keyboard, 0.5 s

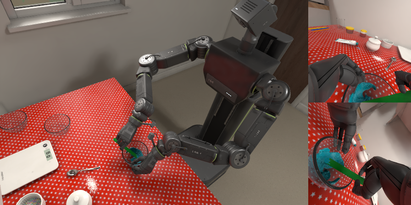R -88 747 446, -44 89 -10, -26 -24 -93, 7, tips 15 24 91, 15 50 92, 5 38 52, -9 36 47, -18 35 43. L -33 768 368, -72 64 26, 19 -17 97, 0, tips 13 -32 104, 17 -43 106, 4 -43 105, -11 -40 102, -23 -40 92. Camera 818, 6 71 70, 100 -8 0

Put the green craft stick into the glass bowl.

R> s1 z2 thumb 0 -10 5 index -1 11 5
